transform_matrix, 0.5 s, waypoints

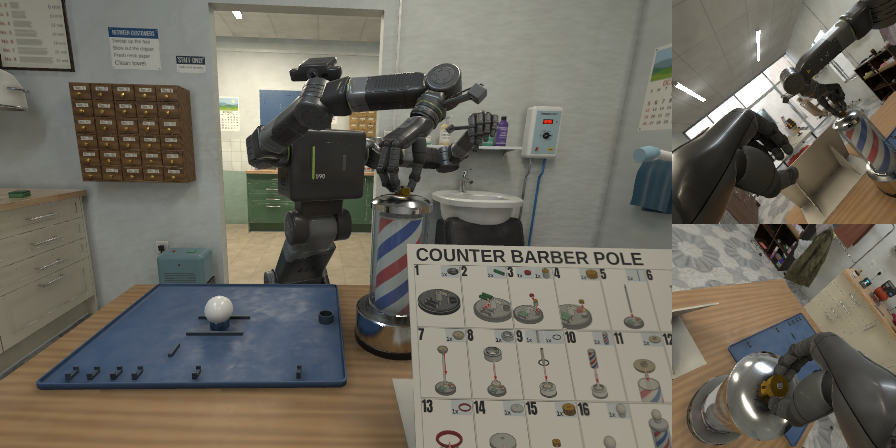R 584 -88 334, 0 0 -100, 2 -100 0, 26, tips 14 25 124, 24 66 126, 6 65 125, -10 43 56, -22 42 51. L 442 269 426, 48 -51 -71, -39 60 -70, 16, tips 15 -31 124, 21 -62 125, 4 -62 126, -12 -62 122, -28 -65 109. Base. Camera 1103 -502 397, -87 45 -22, 45 89 2
right matrix: 1.000 0.017 0.004 0.584 0.017 -1.000 -0.004 -0.088 0.004 0.004 -1.000 0.334; gripper: 0.026; thumb: 0.014 0.025 0.124; index: 0.024 0.066 0.126; middle: 0.006 0.065 0.125; ring: -0.010 0.043 0.056; little: -0.022 0.042 0.051
left matrix: -0.784 -0.394 0.480 0.442 -0.615 0.601 -0.510 0.269 -0.087 -0.695 -0.714 0.426; gripper: 0.016; thumb: 0.015 -0.031 0.124; index: 0.021 -0.062 0.125; middle: 0.004 -0.062 0.126; ring: -0.012 -0.062 0.122; little: -0.028 -0.065 0.109
base: 0.000 0.000 0.000

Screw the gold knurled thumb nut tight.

right matrix: 0.658 0.753 0.003 0.584 0.753 -0.658 0.005 -0.089 0.006 -0.001 -1.000 0.334; gripper: 0.037; thumb: 0.014 0.020 0.124; index: 0.024 0.073 0.126; middle: 0.007 0.072 0.125; ring: -0.010 0.040 0.061; little: -0.021 0.040 0.055
left matrix: -0.784 -0.394 0.480 0.442 -0.615 0.602 -0.509 0.269 -0.088 -0.694 -0.714 0.426; index: 0.021 -0.063 0.126; middle: 0.004 -0.063 0.126
